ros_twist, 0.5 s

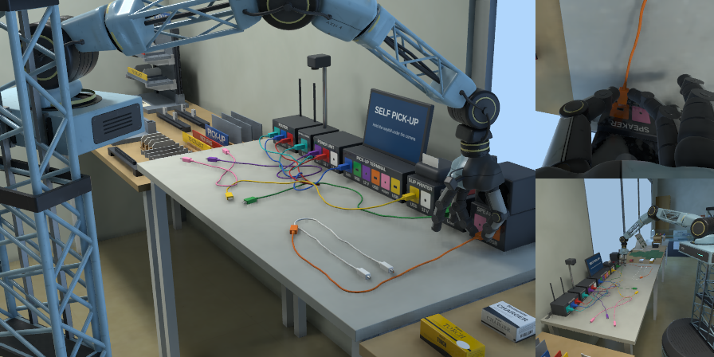R 533 -748 55, 4 -9 -99, 33 94 -7, 12, tips 0 -21 175, 30 95 176, 0 15 177, -30 95 176. Base. Camera -932 -1194 705, 78 53 -33, 55 -83 -4

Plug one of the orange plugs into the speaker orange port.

twist: {linear: {x: 0.019, y: -0.011, z: 0.000}, angular: {x: 0.00, y: 0.00, z: 0.01}}
gripper: {position: 0.000}
thumb: {thumb_x: 0.000, thumb_y: 0.000, thumb_z: 0.000}
index: {index_x: 0.000, index_y: 0.000, index_z: 0.000}
middle: {middle_x: 0.000, middle_y: 0.000, middle_z: 0.000}
ring: {ring_x: 0.000, ring_y: 0.000, ring_z: 0.000}
cmd_vel: {linear: {x: 0.000, y: 0.000}, angular: {z: 0.000}}
